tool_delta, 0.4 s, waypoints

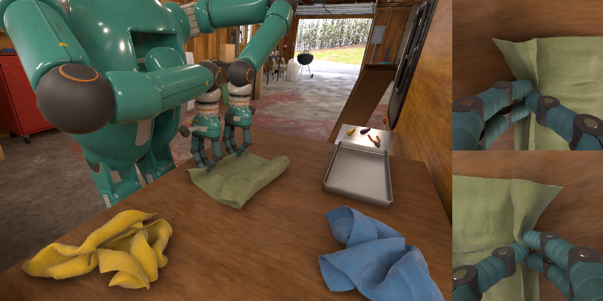R -44 312 590, 0 100 1, -76 -1 64, 0, tips 0 -8 145, 12 2 147, -12 3 146. L 43 314 689, 0 100 0, 76 0 -65, 0, tips 0 5 145, 12 -4 146, -12 -4 146. Base. Camera 1138, 1 41 91, 100 -3 0

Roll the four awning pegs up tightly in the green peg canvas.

R501512500500500500500t500528483i500478487m500479488 L501493501500500500500t500471481i500521488m500522488
